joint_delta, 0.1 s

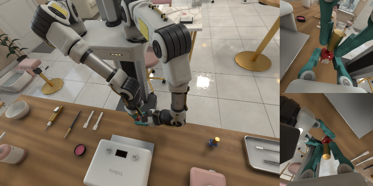R joints -29 73 38 75 -51 50 -159, 355 213 867, 0 0 -100, 86 -51 0, 16. L joints 36 83 -1 87 -126 -76 -173, 355 216 822, 5 -94 -34, -100 -5 0, 29. Torso joints 746. Camera 616 365 1408, -56 -25 -79, -25 96 -12

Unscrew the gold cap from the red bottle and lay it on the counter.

R501497501503501501501484 L500500500500500500500471
